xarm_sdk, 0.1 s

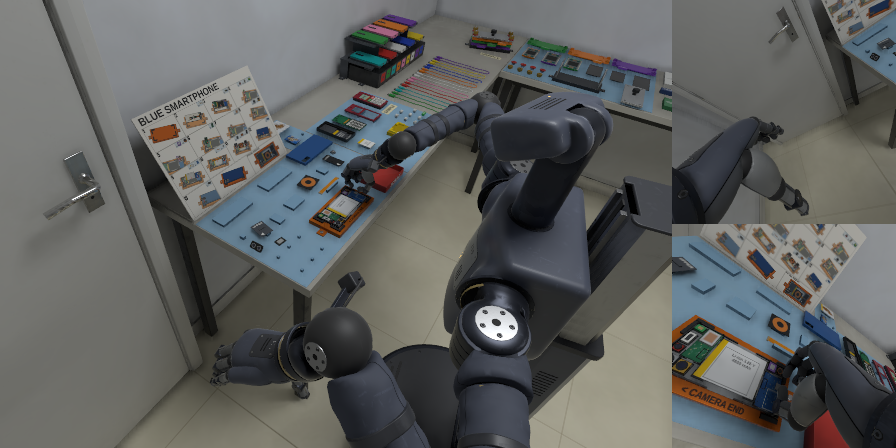R 456 -283 33, 3 4 -100, 96 -27 2, 5, tips 18 33 107, 18 62 108, 7 44 74, -10 40 66, -21 39 59. L 365 405 219, 0 0 -100, -100 0 0, 96, tips 15 12 123, 21 -106 124, 4 -106 125, -13 -107 122, -28 -104 102. Base. Camera 203 635 800, 23 -68 -69, -93 -37 7
right.set_servo_cartesian([456.2, -283.3, 33.1, 178.9, -2.7, 74.6])
right.set_gripper_position(42)
right.move_thumb(17.6, 32.9, 106.5)
right.move_index(18.2, 61.6, 108.3)
right.move_middle(6.6, 43.7, 73.9)
right.move_ring(-10.1, 40.4, 65.5)
right.move_little(-21.2, 39.2, 59.3)
left.set_servo_cartesian([364.5, 405.2, 218.9, 180.0, 0.0, -89.9])
left.set_gripper_position(850)
left.move_thumb(15.1, 12.0, 123.1)
left.move_index(21.1, -105.7, 124.2)
left.move_middle(4.0, -106.2, 125.3)
left.move_ring(-12.5, -106.9, 121.5)
left.move_little(-28.1, -104.4, 102.2)
base.move(0.0, 0.0, 0.0)

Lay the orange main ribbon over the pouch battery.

right.set_servo_cartesian([465.4, -291.1, 34.0, 178.8, -2.4, 74.6])
right.set_gripper_position(66)
right.move_thumb(17.6, 30.9, 106.6)
right.move_index(18.2, 63.5, 108.4)
right.move_middle(6.6, 43.8, 74.2)
right.move_ring(-10.1, 39.9, 65.8)
right.move_little(-21.0, 38.8, 58.6)
left.set_servo_cartesian([364.8, 405.4, 218.8, 180.0, 0.0, -89.9])
